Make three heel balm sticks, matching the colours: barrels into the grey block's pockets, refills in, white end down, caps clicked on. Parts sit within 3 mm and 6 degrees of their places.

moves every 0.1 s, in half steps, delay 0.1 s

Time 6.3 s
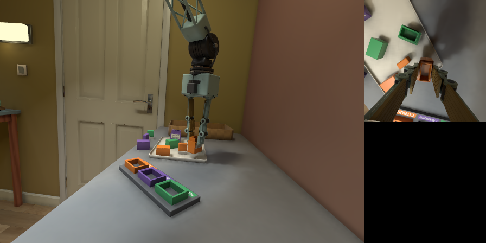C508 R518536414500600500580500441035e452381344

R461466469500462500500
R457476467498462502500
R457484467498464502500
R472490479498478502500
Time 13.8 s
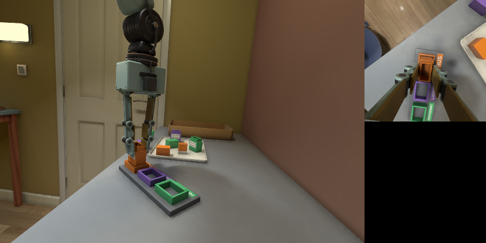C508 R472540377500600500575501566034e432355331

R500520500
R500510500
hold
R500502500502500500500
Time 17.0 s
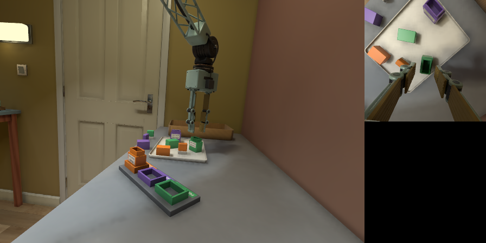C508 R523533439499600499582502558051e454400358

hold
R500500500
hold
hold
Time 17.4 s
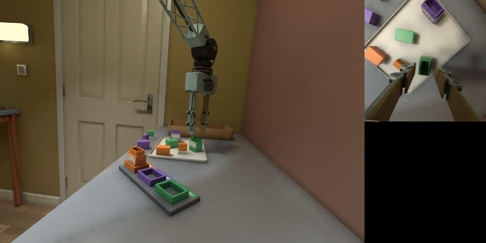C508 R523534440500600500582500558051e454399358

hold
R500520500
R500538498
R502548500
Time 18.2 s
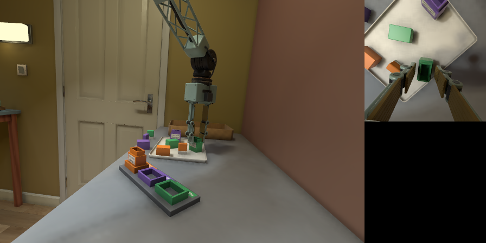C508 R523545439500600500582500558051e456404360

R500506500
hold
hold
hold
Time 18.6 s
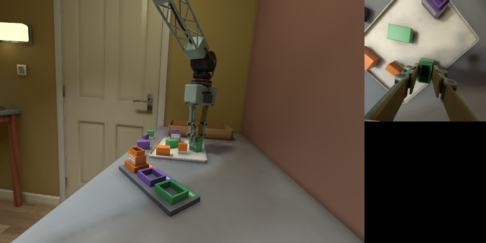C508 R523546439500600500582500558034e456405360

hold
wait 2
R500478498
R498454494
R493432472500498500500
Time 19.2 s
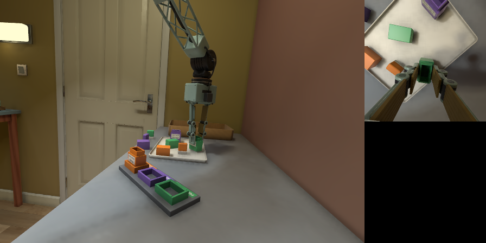C508 R523543439500600500582500558034e455404360

R489430446
R484436420500498502500
R478450405498496502500
R476468397496496504500
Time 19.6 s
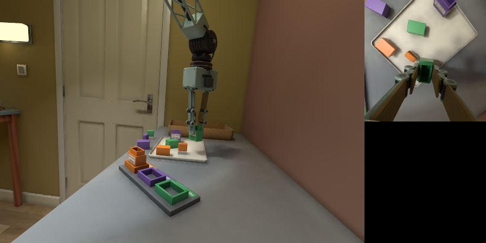C508 R519529424501600502580498559034e450382347

R476474395
R476480393496498504500
R474482393496496502500
R476482393496496502500
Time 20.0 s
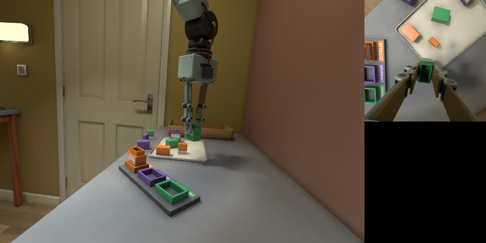C508 R514524401501600502579498561034e446367333

R476484393496496502500
R476484393494496504500
R476482393494496504500
R476482393
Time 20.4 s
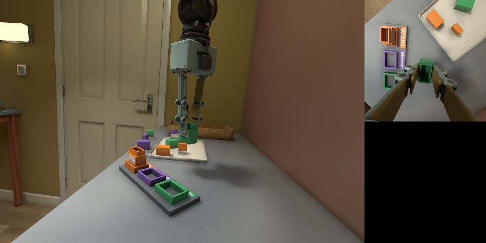C508 R508520378501600502577498563034e442355320

R476484393496496502500
R476488393
R476496395496496502500
R478514405
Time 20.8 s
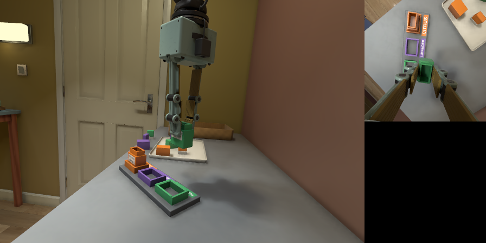C508 R503518356501600502576498565034e438346307

R484532424496498502500
R491542454496498502500
R496538482
R498522498
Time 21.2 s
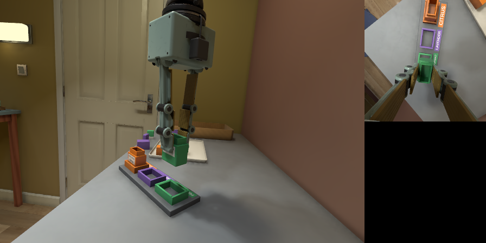C508 R501525345500600501575499566034e441347303

R500508500
hold
hold
R500524500
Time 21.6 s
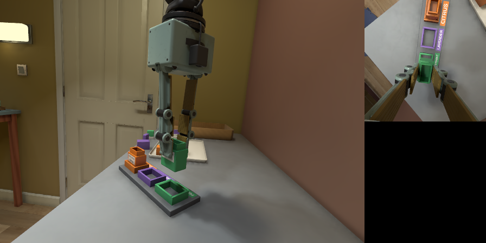C508 R501526345500600500575500566034e442347304

R500550500
R502564500
R500558500
R500546500
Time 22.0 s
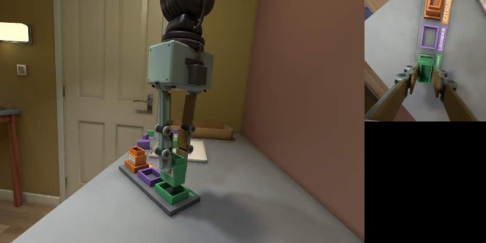C508 R501537345499600500575501566034e448354309

R500536500
R500524498
R500520500
R500510500
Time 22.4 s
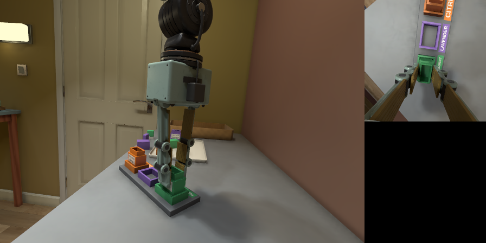C508 R501544345500600500575500566034e452357311

hold
hold
R500506500500500500517
hold
hold
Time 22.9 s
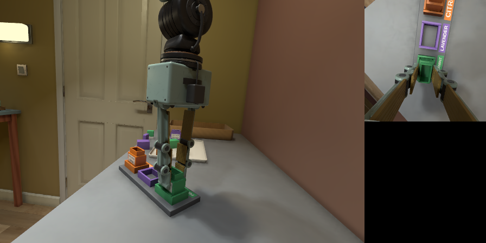C508 R501544345500600500575500566041e452358311

hold
R500486500
R500468500
R498442508500496500500
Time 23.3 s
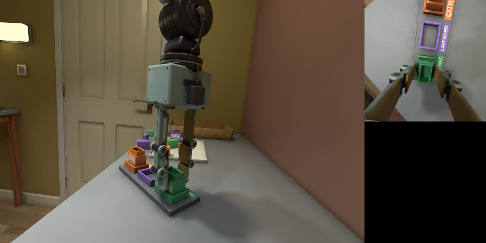C508 R501543345500600500575500566051e450356310

R500422522500492500500
R499424546500486500500
R498444576500484500500
R498470598498482502500
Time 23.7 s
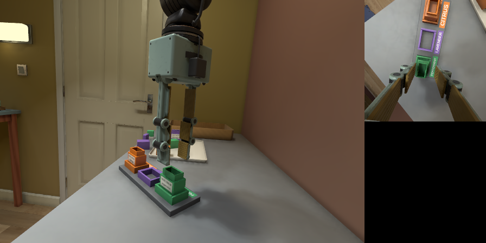C508 R500528351500600501570499572051e441349310

R498484608498482502500
R500494610500482500500
R497502612502482500500
R498506610504480500500
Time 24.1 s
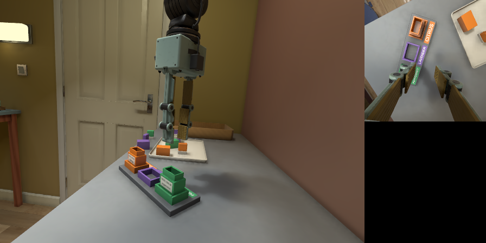C508 R500524374500600498560501580051e440355322

R498506608504480500500
R498504610504482500500
R497504612504482500500
R498506610504482498500
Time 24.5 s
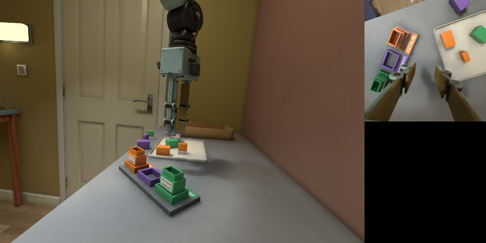C508 R500525397499600498548502588051e440364335

R498506608504482498500
R498506610504482500500
R500504610504482500500
R498506610504482498500
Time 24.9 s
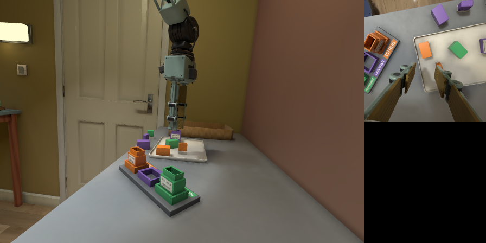C508 R499525421499600498536502593051e440375348

R498506610504482498500
R498506610504482498500
R500506610506482500500
R498506610506482500500
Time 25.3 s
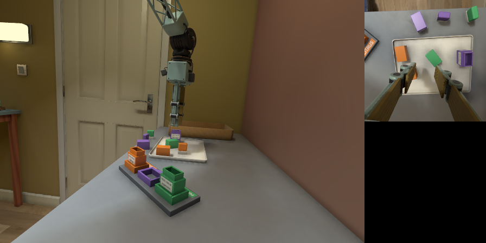C508 R499526444499600498523502597051e439389361

R500506608504482498500
R498516604504482498500
R498528594504482498500
R500538568504486498500
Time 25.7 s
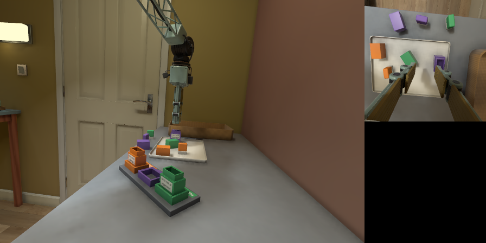C508 R499527466499600498510502599051e439408374

R501540538
R504530512506498498500
R502514502
hold
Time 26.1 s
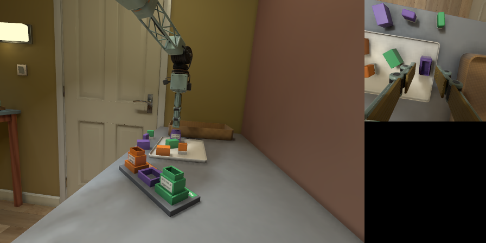C508 R499534473500600499505501600051e440415377

R502498500502500500500
R502500500
hold
R500510500
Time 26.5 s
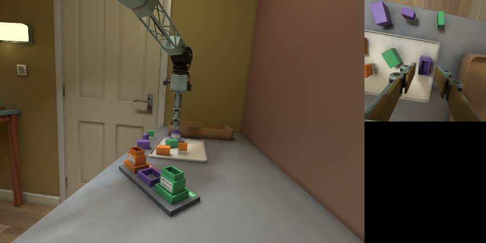C508 R499534473500600500505500600051e440414377

R500526498
R500540498
R500544498
R500536500
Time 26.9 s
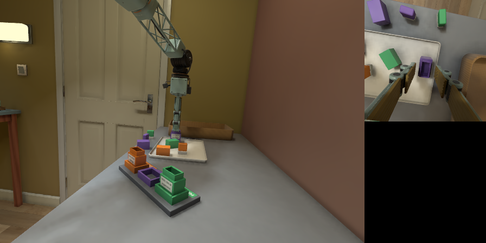C508 R499540473500600500505500600051e441417378

R500526500
R500514500500500500474
R500506500
R500504502
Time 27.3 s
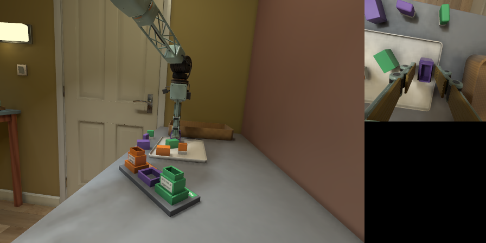C508 R499545473500600500505500600051e441419379

hold
hold
hold
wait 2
R500478498
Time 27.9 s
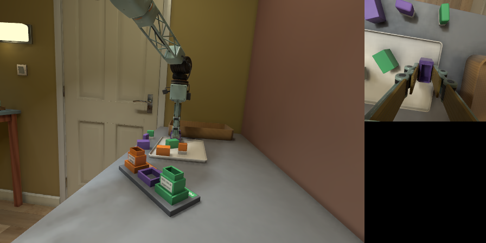C508 R499545473500600500505500600034e441419379

R500454492500504500500
R497432468500512500500
R493430442500518500500
R492440416500520500500
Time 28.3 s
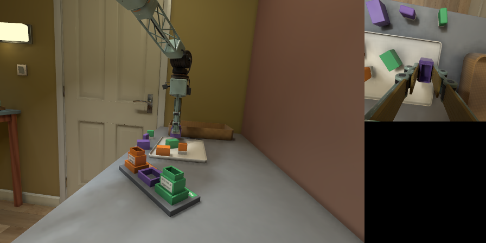C508 R498536468500600500511500599034e439405373

R490456402498520502500
R488474394496520504500
R487480390496520504500
R487486390496520502500
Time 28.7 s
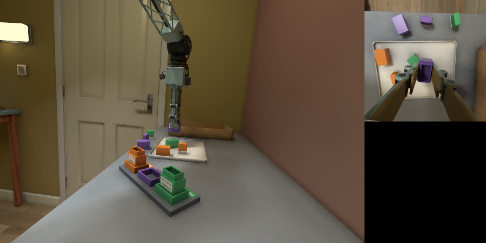C508 R496528450501600502524498597034e437388362

R487488390494522502500
R489488390494522502500
R490488392496520504500
R488490392496520504500
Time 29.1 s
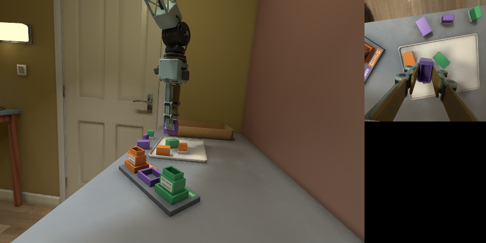C508 R493525424501600502540498591034e435368345

R489490390494520502500
R489490390494520502500
R489488390496522502500
R488488392496522502500
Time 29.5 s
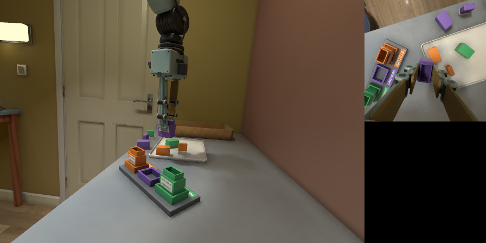C508 R490522400501600502554498584034e433356331

R488488392496520502500
R490488392494520502500
R490492392494520504500
R490504400496520502500
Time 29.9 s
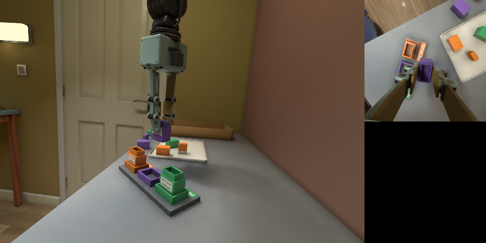C508 R488520377501600502566498575034e431347317

R492518414496518502500
R495530446496512502500
R499532476496506502500
R500522496
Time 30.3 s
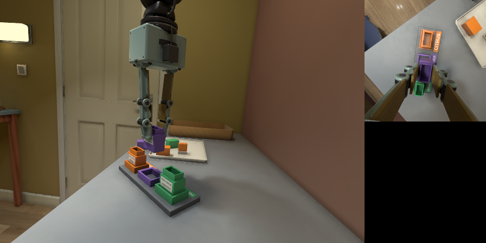C508 R486524362500600502574499567034e433346313

R500508500
hold
hold
R502524500
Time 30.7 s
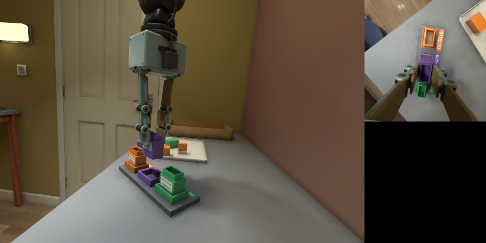C508 R486526361500600500575500567034e433347314

R502548500
R502562502
R500556500
R500546500
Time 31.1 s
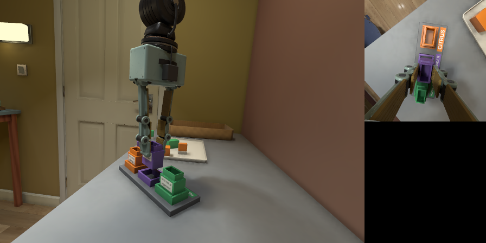C508 R486536362499600500575501567034e439353319

R500536500
R500528500
R500520500
R500510500
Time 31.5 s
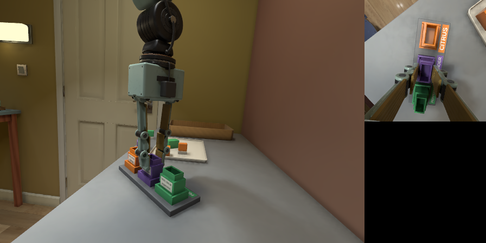C508 R486543361500600501575499567034e442356321

R500508500498500500500
R500508500
hold
R500508500498500500514
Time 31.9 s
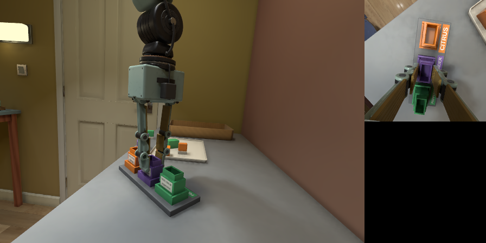C508 R486543361499600500575500567034e442356322

hold
hold
hold
R500494500
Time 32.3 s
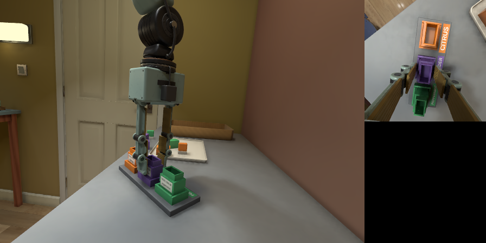C508 R486544361499600500575501567048e443357322

R500480500
R500458502500498500500
R506436516500490500500
R513430536500480500500
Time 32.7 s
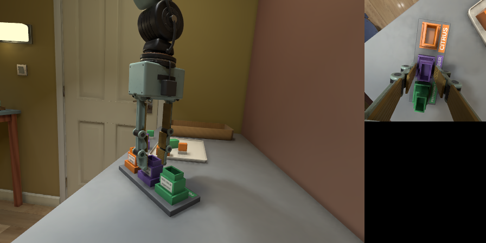C508 R486538362500600500574500568048e438352319

R521448564500470500500
R528474585500464500486
R532496599500464500500
R534502601500464500500
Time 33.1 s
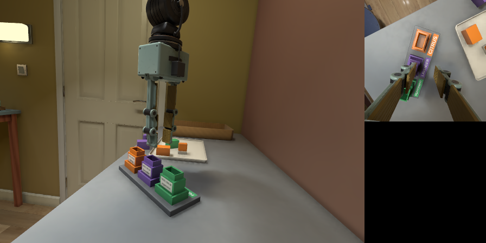C508 R491528376500600500557500582048e437355325

R532504601502464500500
R534508601502464500500
R534508599504464498500
R532508601504464498500
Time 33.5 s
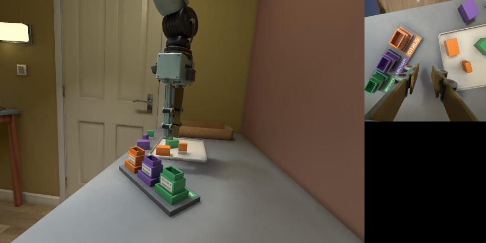C508 R498529397499600498533502594034e441365336

R532508599504464498500
R532512599504464498500
R528524589504466498500
R524534573504470498500
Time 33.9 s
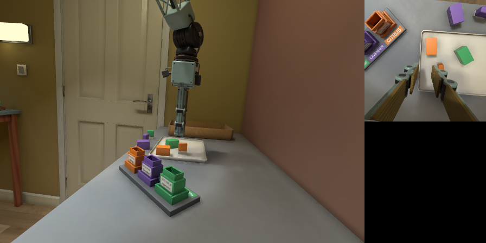C508 R505531418499600498507502600034e445378348

R515538544504480498500
R506534520506488498500
R502520504
hold
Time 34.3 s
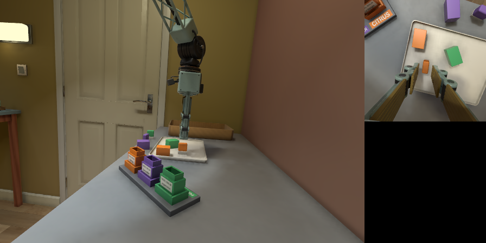C508 R508538426499600499493501600034e447385352

hold
hold
R498510500
R498520500
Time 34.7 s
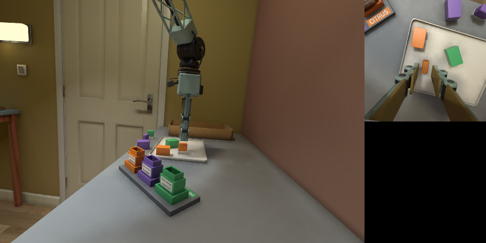C508 R508538426500600500494500600034e447385352

R498526500
R500526500
R500518500
R500512500500500500474
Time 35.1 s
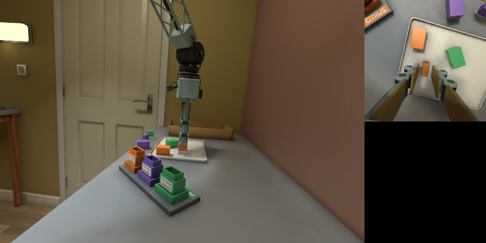C508 R507543426500600500494500600034e448387354

R500506500
hold
R500502500
hold
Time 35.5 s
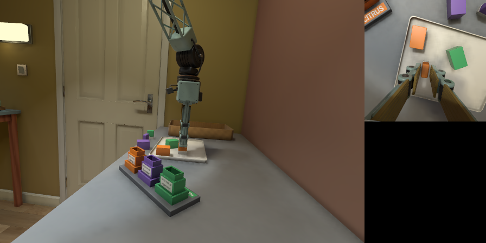C508 R507545426499600500494500600018e448388354

hold
hold
hold
R500478500500504500500
R496454496500510500500
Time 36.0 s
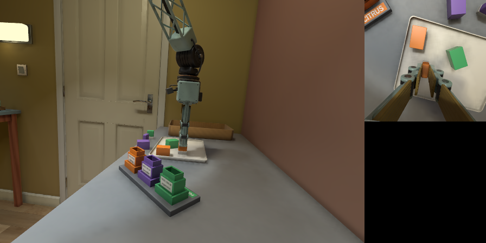C508 R508544426500600500495500600017e448387353

R483432478500520500500
R469428457500532500500
R455434439498538500500
R446448429498538502500
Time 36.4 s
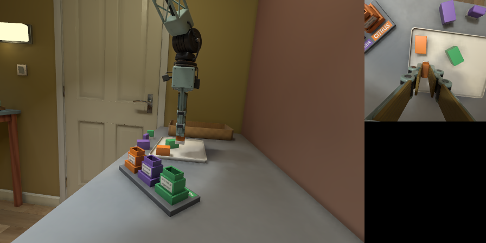C508 R501529418501600502516498599017e441372345

R442466425496538504500
R440472421496538504500
R440478419496538504500
R438480417496538504500
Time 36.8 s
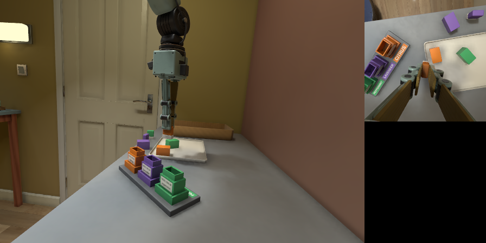C508 R489523401502600502543498590017e432358334

R438480419496538504500
R440482421496538504500
R444494423496536504500
R450508431496532504500
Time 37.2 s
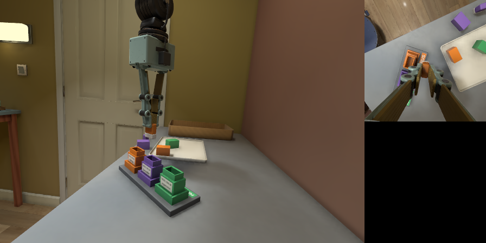C508 R476519384501600502566498575017e424347323

R467524455496524504500
R484530480496514504500
R496524496
hold
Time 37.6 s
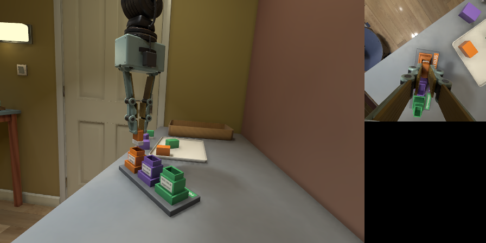C508 R471524378500600500575500566017e424347323

hold
hold
R502508500
R502518498
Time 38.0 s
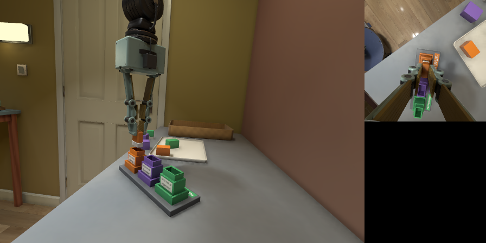C508 R471525378500600500575500567017e424347323

R500528498
R498532500
R500536500
R500536500
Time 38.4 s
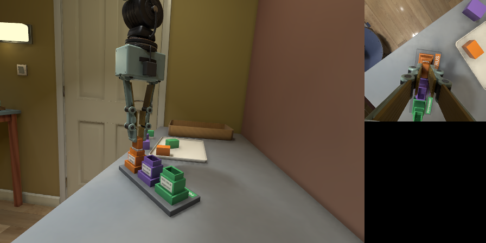C508 R471530378500600500575500567017e426349325

R500528500
R500520500
R500514500
hold
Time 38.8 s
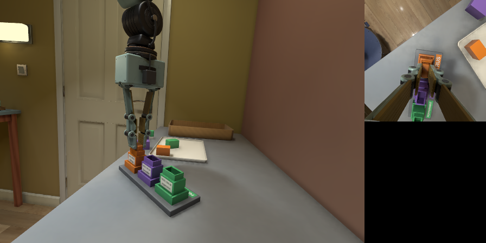C508 R471535378500600500575500567017e429352328

hold
R500506500
R500504500500500500517
R500502500
